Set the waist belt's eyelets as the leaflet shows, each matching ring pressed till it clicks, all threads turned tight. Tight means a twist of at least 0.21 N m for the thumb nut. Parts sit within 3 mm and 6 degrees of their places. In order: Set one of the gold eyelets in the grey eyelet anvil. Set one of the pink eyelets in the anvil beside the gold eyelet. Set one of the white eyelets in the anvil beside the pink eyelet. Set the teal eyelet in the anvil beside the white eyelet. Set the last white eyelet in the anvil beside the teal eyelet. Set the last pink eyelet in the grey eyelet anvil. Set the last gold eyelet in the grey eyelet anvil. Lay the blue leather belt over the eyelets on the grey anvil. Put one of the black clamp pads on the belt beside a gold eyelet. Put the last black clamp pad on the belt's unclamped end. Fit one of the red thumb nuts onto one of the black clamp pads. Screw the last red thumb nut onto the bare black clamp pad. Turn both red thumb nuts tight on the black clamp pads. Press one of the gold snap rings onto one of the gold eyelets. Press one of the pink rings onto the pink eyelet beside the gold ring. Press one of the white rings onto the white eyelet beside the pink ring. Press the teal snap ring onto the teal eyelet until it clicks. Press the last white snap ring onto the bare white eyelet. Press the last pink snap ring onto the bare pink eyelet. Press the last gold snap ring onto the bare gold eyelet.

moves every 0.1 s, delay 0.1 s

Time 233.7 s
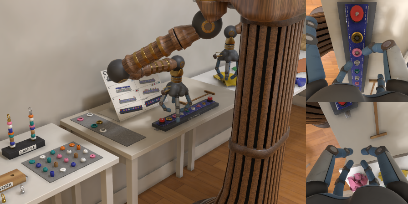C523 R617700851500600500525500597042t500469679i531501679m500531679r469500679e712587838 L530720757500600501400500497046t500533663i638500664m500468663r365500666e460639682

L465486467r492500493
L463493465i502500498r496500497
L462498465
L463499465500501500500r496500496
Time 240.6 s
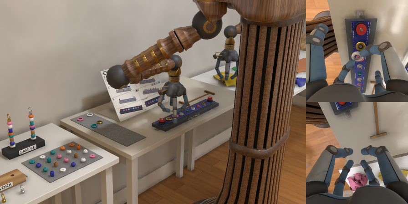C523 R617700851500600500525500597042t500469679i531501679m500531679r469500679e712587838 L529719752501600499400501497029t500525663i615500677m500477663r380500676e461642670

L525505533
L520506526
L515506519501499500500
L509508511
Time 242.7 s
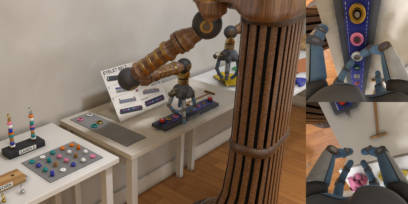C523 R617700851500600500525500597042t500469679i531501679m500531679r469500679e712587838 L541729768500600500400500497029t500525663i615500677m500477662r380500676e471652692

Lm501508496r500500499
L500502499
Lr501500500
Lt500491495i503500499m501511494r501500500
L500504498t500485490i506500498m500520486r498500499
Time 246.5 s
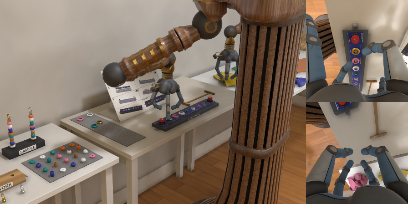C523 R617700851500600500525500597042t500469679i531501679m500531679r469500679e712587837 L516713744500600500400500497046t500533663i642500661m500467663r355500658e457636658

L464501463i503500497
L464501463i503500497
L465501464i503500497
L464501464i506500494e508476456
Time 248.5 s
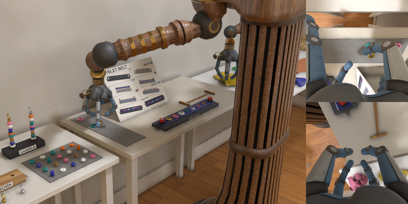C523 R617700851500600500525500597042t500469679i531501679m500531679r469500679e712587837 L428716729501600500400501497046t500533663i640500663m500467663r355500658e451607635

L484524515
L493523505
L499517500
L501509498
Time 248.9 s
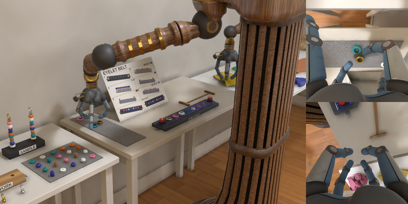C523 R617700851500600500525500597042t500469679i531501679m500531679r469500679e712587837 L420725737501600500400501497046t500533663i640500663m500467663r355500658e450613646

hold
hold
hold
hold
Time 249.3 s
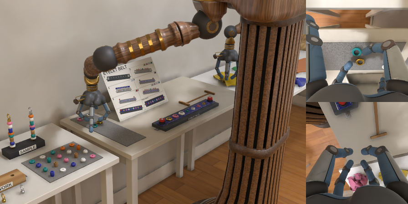C523 R617700851500600500525500597042t500469679i531501679m500531679r469500679e712587837 L420727737500600500400500497046t500533663i640500663m500467663r355500658e450615646

L501504499
L501509498
L501512499
L500512499
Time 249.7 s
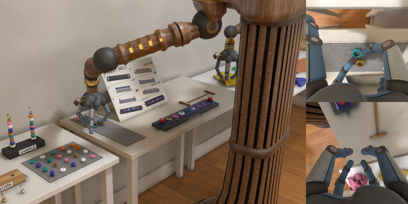C523 R617700851500600500525500597042t500469679i531501679m500531679r469500679e712587837 L420730737500600500400500497046t500533663i640500663m500467663r355500658e450616646

L501510499
L501508499t500499500m500503500
L500505499t500496500m500505500e499501505
L500503499
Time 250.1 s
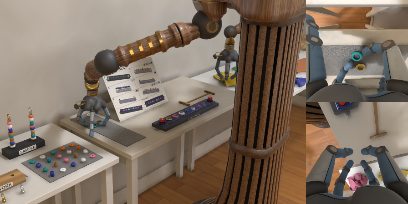C523 R617700851500600500525500597042t500469679i531501679m500531679r469500679e712587837 L420735737500600500400500497044t500532663i640500663m500468663r355500658e451619647

Lm500505500
Lt500494500m500505500
Lm500505500
Lt500495500m500505500
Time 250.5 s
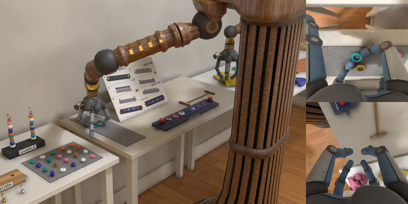C523 R617700851500600500525500597042t500469679i531501679m500531679r469500679e712587837 L420735737500600500400500497034t500528663i640500663m500474663r355500658e451619648

Lt500499499m500503498
Lt500498497i504500497m500506496r504500503
L501499499i501500499r507500506
L501492499t500496498i499500501m499506497r508500506
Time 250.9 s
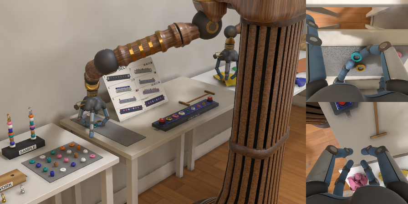C523 R617700851500600500525500597042t500469679i531501679m500531679r469500679e712587837 L420735737500600500400500497030t500525663i641500662m501476663r357500660e451619648

L501484498i497500502r507500505
L503475495t500495498i495500504m500506497r508500506
L508471492t500495497i495500504m500507496r507500505
L517474482t500494496i492500505m501508495r507500505e500482478
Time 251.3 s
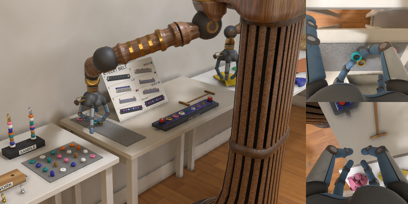C523 R617700851500600500525500597042t500469679i531501679m500531679r469500679e712587837 L421728736500600500400500497029t500525663i638500664m500476663r365500666e450615645

L528481472m500509494r508500505
L534489465i494500504m500510494r508500505
L538495463i492500505r508500505
L541497467499500499500i492500505r507500504e511494469
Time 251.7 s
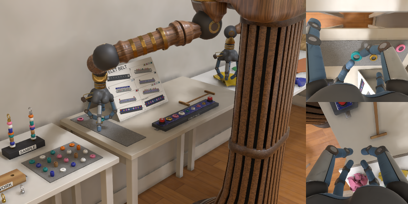C523 R617700851500600500525500597042t500469679i531501679m500531679r469500679e712587837 L434720724499600501400499496029t500525663i630500670m500476663r375500673e453609631

L544498474e509494476
L548499491t500493496i495500502
L550500507
L548501519i496500502r502500501
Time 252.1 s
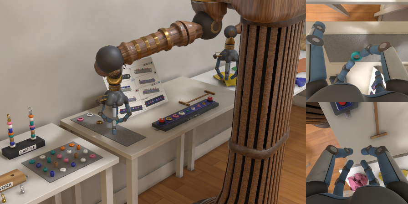C523 R617700850500600500526500597042t500469679i531501679m500531679r469500679e712587837 L454719716499600500400499496029t500525663i621500675m500476663r381500676e457608619

L545501526i495500502
L544501529
L545501529
L545500528
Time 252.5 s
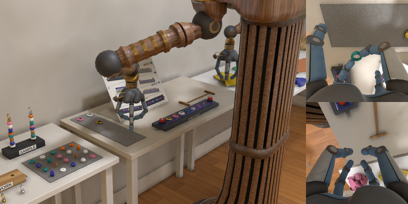C523 R617700851500600500525500597042t500469679i531501679m500531679r469500679e712587838 L474719728499600500400499496029t500525663i616500677m500476663r382500677e455615629

L544500528
L544501528
L544501528
L544500529
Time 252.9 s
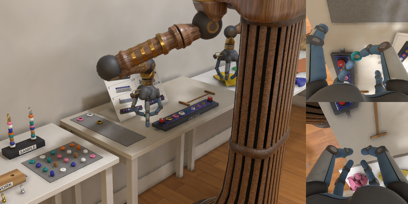C523 R617700851500600500525500597042t500469679i531501679m500531679r469500679e712587838 L494720741500600499400500496029t500525663i615500677m500476663r382500677e454624646

L544500528
L544501528
L544501528
L544501527
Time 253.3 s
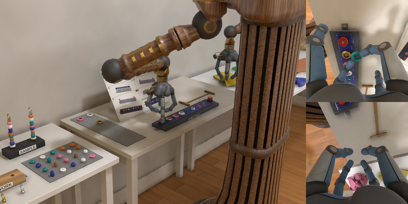C523 R617700851500600500525500597042t500469679i531501679m500531679r469500679e712587838 L514720754500600499400500496029t500525663i615500677m500476663r382500677e456634666

L544500528
L544500528
L543500527
L540501524
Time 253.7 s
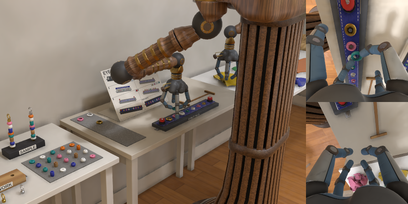C523 R617700851500600500525500597042t500469679i531501679m500531679r469500679e712587838 L533720767500600499400500497029t500525663i615500677m500476663r382500677e463643687

L534502521
L528504518
L522506513
L512508506
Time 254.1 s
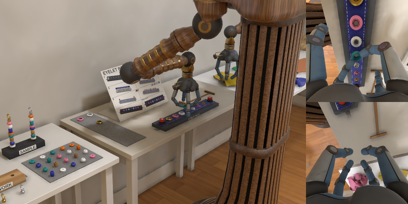C523 R617700851500600500525500597042t500469679i531501679m500531679r469500679e712587838 L548722776500600499400500497029t500525663i615500677m500476663r382500677e472649704

L504508501
L500505499
hold
hold
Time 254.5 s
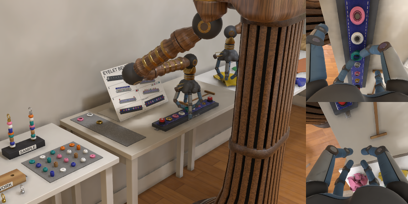C523 R617700851500600500525500597042t500469679i531501679m500531679r469500679e712587838 L550725778500600499400500497029t500525663i615500677m500476663r382500677e475650706

hold
hold
L500502500
L499505500
L499505500
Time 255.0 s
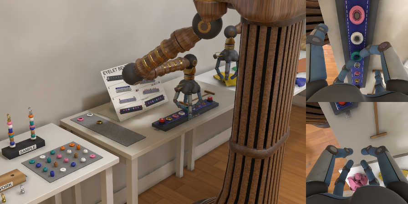C523 R617700851500600500525500597042t500469679i531501679m500531679r469500679e712587838 L550726778500600500400500497029t500525663i615500677m500476663r382500677e475651706

L499504499501500500500
L500503499
L500502499
L500503498
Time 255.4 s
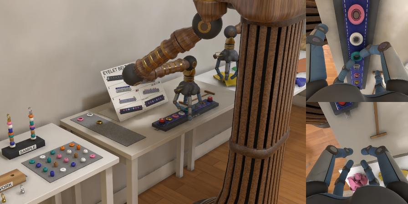C523 R617700851500600500525500597042t500469679i531501679m500531679r469500679e712587838 L550728778500600500400500497029t500525663i615500677m500476663r382500677e475651705

L500503498
L500503499m502510494r501500500
L500502499
hold
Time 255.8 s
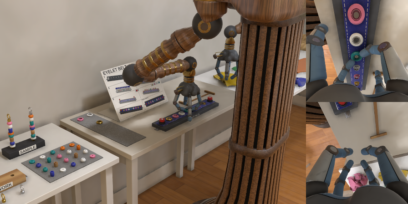C523 R617700851500600500525500597042t500469679i531501679m500531679r469500679e712587838 L549729778500600500400500497029t500524663i615500677m501476663r383500677e476652705

L500502498m500510494r501500500
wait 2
L500504498t500489492i504500498m500517489r496500498
L500506498t500483487i505500498m500526480r495500498
L500507498t500480485i503500499m500530476r498500499
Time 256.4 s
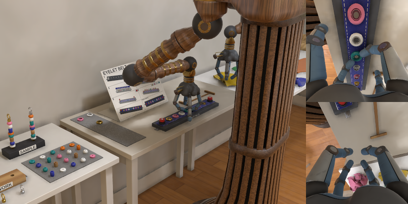C523 R617700851500600500525500597042t500469679i531501679m500531679r469500679e712587838 L549729778500600500400500497029t500524663i615500677m501476663r384500677e476652705

L500508498i499500500r501500501
L500510498i497500501m499530476r503500501
L500511498
L500511498
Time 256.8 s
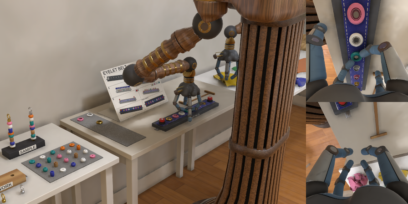C523 R617700851500600500525500597042t500469679i531501679m500531679r469500679e712587838 L549729778500600501400500497029t500524662i617500676m501475662r382500676e476652705

L500511498
L500511498
hold
L500506498
L500502498
L500499498i499500501r501500501
L500497498
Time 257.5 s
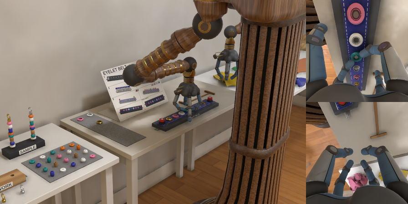C523 R617700851500600500525500597042t500469679i531501679m500531679r469500679e712588838 L549729778500600500400500497029t500524662i617500676m501475662r384500676e476652705

L500497498
hold
hold
hold
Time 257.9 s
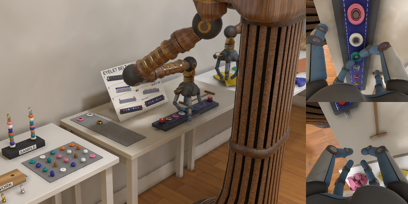C523 R617700851500600500525500597042t500469679i531501679m500531679r469500679e712587838 L549729778500600500400500497029t500524663i616500677m501476663r385500677e476652705

Lt500489493m500517489
L500497498t500500499m500501500
Lt500501500m500499500
Lt500502500m500498500
Lt500503500m500497499
L501497499t500505500i509500496m500495500r491500496
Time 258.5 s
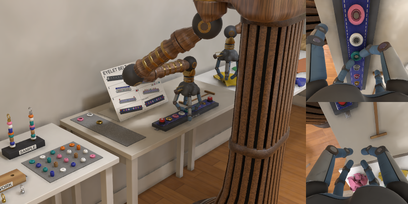C523 R617700851500600500525500597042t500469679i531501679m500531679r469500679e712587838 L549728778500600500400500497030t500525663i616500677m501475664r385500677e475652705

L502485501t500507500i517500491m500493500r483500491
L499473501i519500489r477500486
L483472492i515500490r481500487
L466478480i512500491m499499499
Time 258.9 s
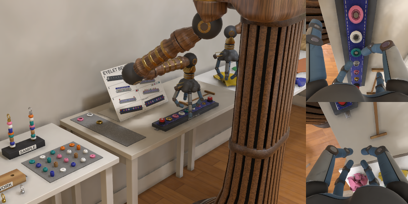C523 R617700851500600500525500597042t500469679i531501679m500531679r469500679e712587838 L549722779500600501400500497044t500532663i631500669m501468664r369500669e474650706

L456484474500501500500i510500492r493500494
L455489472499502500500i507500494r496500496e474479461
L455493472499503500500r497500497e476477460
L455494473500504500500r497500497e479478458
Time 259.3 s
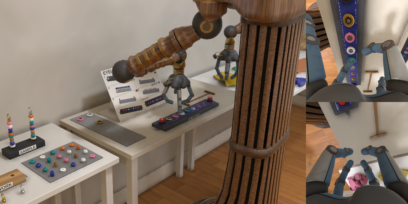C523 R617700851500600500525500597042t500469679i531501679m500531679r469500679e712587838 L534715771500600501400500498045t500533663i643500660m500467663r357500660e463642690

L455495473499504500500r495500496e482479457
L454495473499504500500i501500499
L454495472499504500500r497500497
L455496472500504501500
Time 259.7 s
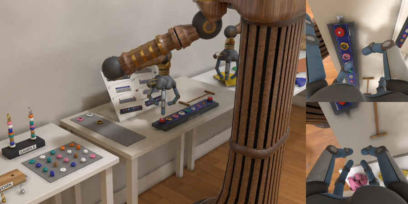C523 R617700851500600500526500597042t500469679i531501679m500531679r469500679e712587837 L511712758500600500400500505045t500533663i645500659m500467663r355500658e455632670

L455496472500504500500i502500498
L454496472500504500500
L454496472500504500500
L455497472499504501500
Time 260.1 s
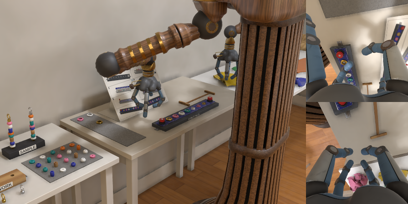C523 R617700851500600500525500597042t500469679i531501679m500531679r469500679e712587837 L491710745500600501401500511045t500533663i644500659m500467663r354500657e452622650

L454497473499504501500
L453496474500503500500
L453496475500503500500
L453496476500504500500
